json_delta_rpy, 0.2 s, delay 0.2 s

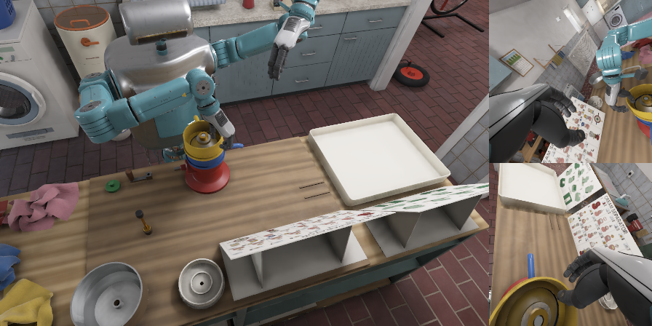R 445 33 1075, -29 -11 -95, 86 41 -30, 26, tips 15 26 125, 24 68 126, 7 68 126. L 497 201 1314, 10 -14 -98, -56 81 -18, 37, tips 15 -21 124, 24 -73 125, 7 -73 125. Base. Camera 1018 -246 1767, -51 35 -79, 52 85 4

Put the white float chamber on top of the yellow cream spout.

{"right": {"position": {"x": 29.9, "y": -28.8, "z": -4.8}, "grip": 0.80, "thumb": {"thumb_x": 0.0, "thumb_y": -8.3, "thumb_z": 0.1}, "index": {"index_x": 0.0, "index_y": 8.9, "index_z": 0.1}, "middle": {"middle_x": 0.0, "middle_y": 9.0, "middle_z": 0.1}}}
